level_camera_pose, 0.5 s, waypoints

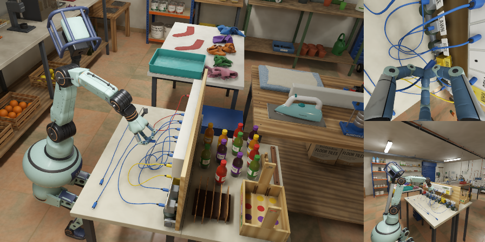R -83 962 1104, 49 87 -3, 50 -32 -80, 0, tips 0 -9 133, 5 3 129, -7 7 134. Base. Camera 1165, 5 60 80, 100 -8 0
R479740526549587497550468420000t500500500i500500500m500500500 B500500500

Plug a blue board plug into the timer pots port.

R499734514558580487520470407008t500516486i484491485m521485477
